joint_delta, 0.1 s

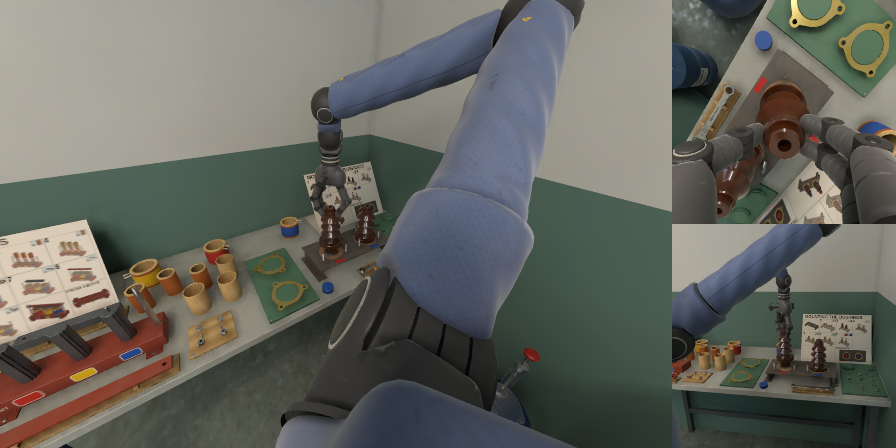R joints 24 129 -37 118 -65 27 107, 380 -758 238, 1 0 -100, 100 -6 1, 36, tips 0 -32 176, 15 27 178, -15 27 178. Torso joints 612. Base. Head -68 32. Camera 86 -93 640, 32 -78 -53, -93 -38 0

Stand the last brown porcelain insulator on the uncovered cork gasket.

R501498498502501496501485t500527489i500478492m500477492 B500500500 E501500
